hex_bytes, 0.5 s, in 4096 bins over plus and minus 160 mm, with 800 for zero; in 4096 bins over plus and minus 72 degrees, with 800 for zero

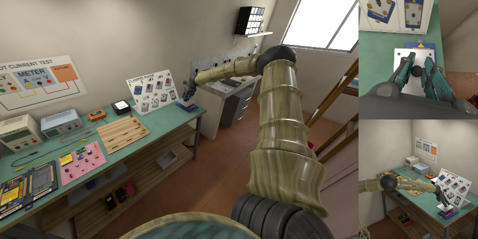R 57 528 967, -23 85 48, 91 1 42, 25. Base. Camera 636, 0 62 78, 100 0 0

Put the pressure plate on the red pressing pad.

85285F84D800800800DD8800800800
